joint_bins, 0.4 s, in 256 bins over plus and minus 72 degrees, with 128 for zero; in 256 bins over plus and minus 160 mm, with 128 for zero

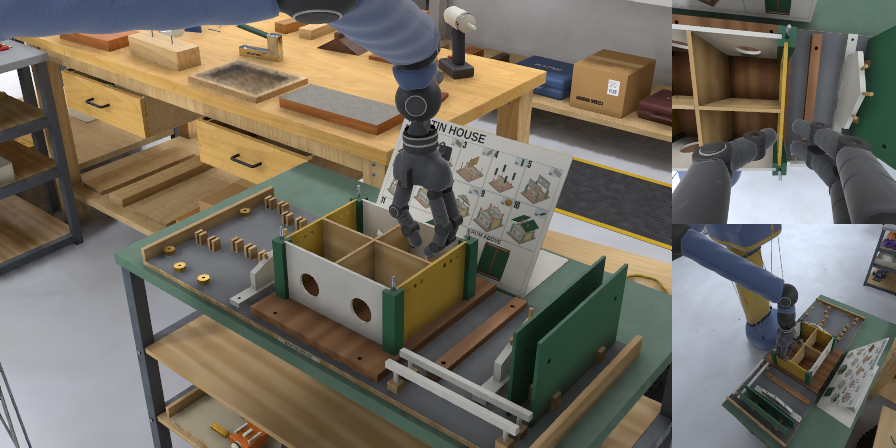R joints 101 52 -127 88 -63 3 -149, 793 -532 221, 1 -7 -100, 8 -99 7, 18, tips 0 -21 176, 15 20 179, -15 20 178. Torso joints 885. Base. Camera -175 -1377 968, 58 65 -49, 73 -68 -3

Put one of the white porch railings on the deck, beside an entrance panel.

127 127 128 126 129 129 127 31 128 128 128 128 128 128 128 128 128 128 148 109 128
